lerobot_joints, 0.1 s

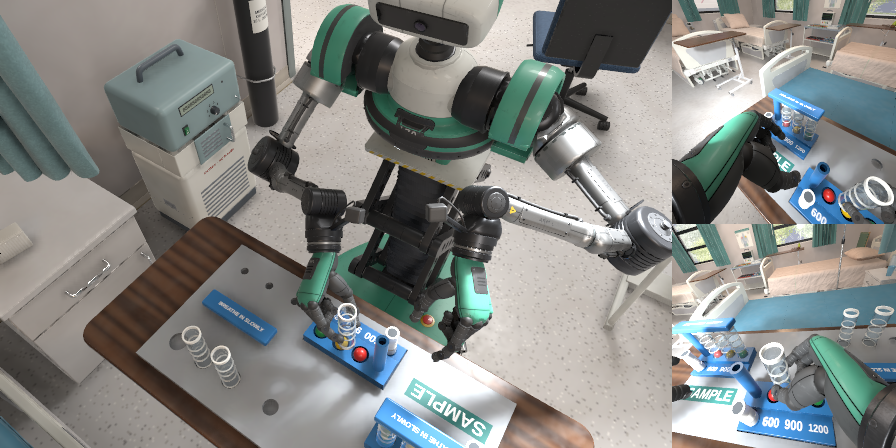R joints 55 13 -48 104 22 -71 86, 565 109 972, 14 71 -69, 98 -19 0, 14, tips 15 27 124, 15 65 125, 7 45 63, -10 43 56, -22 42 51. L joints 62 63 -39 130 40 -94 113, 533 239 1035, 48 -34 -81, -59 -81 0, 36, tips 15 -11 124, 15 -82 126, 7 -43 74, -10 -40 66, -22 -39 60. Torso joints 214. Base. Camera 905 310 1742, -53 -34 -78, -54 84 0
{"right_j1.pos": 55.2, "right_j2.pos": 12.9, "right_j3.pos": -47.8, "right_j4.pos": 104.0, "right_j5.pos": 22.4, "right_j6.pos": -70.7, "right_j7.pos": 86.3, "right_grip.pos": 14, "right_thumb_x.pos": 15.0, "right_thumb_y.pos": 26.5, "right_thumb_z.pos": 124.2, "right_index_x.pos": 14.8, "right_index_y.pos": 65.4, "right_index_z.pos": 125.5, "right_middle_x.pos": 6.7, "right_middle_y.pos": 45.2, "right_middle_z.pos": 63.0, "right_ring_x.pos": -9.9, "right_ring_y.pos": 42.8, "right_ring_z.pos": 55.9, "right_little_x.pos": -21.9, "right_little_y.pos": 42.0, "right_little_z.pos": 50.7, "left_j1.pos": 62.0, "left_j2.pos": 62.9, "left_j3.pos": -39.1, "left_j4.pos": 129.9, "left_j5.pos": 40.0, "left_j6.pos": -94.4, "left_j7.pos": 113.5, "left_grip.pos": 38, "left_thumb_x.pos": 14.9, "left_thumb_y.pos": -11.3, "left_thumb_z.pos": 124.5, "left_index_x.pos": 15.1, "left_index_y.pos": -81.9, "left_index_z.pos": 125.7, "left_middle_x.pos": 6.6, "left_middle_y.pos": -43.2, "left_middle_z.pos": 74.3, "left_ring_x.pos": -9.8, "left_ring_y.pos": -40.0, "left_ring_z.pos": 66.1, "left_little_x.pos": -21.6, "left_little_y.pos": -39.4, "left_little_z.pos": 59.5, "t1.pos": 214.2, "forward.pos": 0.0, "left.pos": 0.0, "turn_left.pos": 0.0}

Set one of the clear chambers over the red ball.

{"right_j1.pos": 56.0, "right_j2.pos": 10.4, "right_j3.pos": -50.4, "right_j4.pos": 102.0, "right_j5.pos": 20.0, "right_j6.pos": -70.2, "right_j7.pos": 88.7, "right_grip.pos": 1, "right_thumb_x.pos": 16.5, "right_thumb_y.pos": 48.7, "right_thumb_z.pos": 117.5, "right_index_x.pos": 18.3, "right_index_y.pos": 43.3, "right_index_z.pos": 117.6, "right_middle_x.pos": 6.7, "right_middle_y.pos": 45.3, "right_middle_z.pos": 63.0, "right_ring_x.pos": -10.0, "right_ring_y.pos": 43.0, "right_ring_z.pos": 55.8, "right_little_x.pos": -21.5, "right_little_y.pos": 42.1, "right_little_z.pos": 50.6, "left_j1.pos": 62.0, "left_j2.pos": 62.8, "left_j3.pos": -39.1, "left_j4.pos": 129.9, "left_j5.pos": 40.0, "left_j6.pos": -94.4, "left_j7.pos": 113.5, "left_grip.pos": 38, "left_thumb_x.pos": 15.5, "left_thumb_y.pos": -11.5, "left_thumb_z.pos": 124.5, "left_index_x.pos": 15.1, "left_index_y.pos": -81.7, "left_index_z.pos": 125.7, "left_middle_x.pos": 6.6, "left_middle_y.pos": -43.2, "left_middle_z.pos": 74.5, "left_ring_x.pos": -9.9, "left_ring_y.pos": -40.2, "left_ring_z.pos": 65.5, "left_little_x.pos": -21.5, "left_little_y.pos": -38.9, "left_little_z.pos": 59.7, "t1.pos": 214.2, "forward.pos": 0.0, "left.pos": 0.0, "turn_left.pos": 0.0}
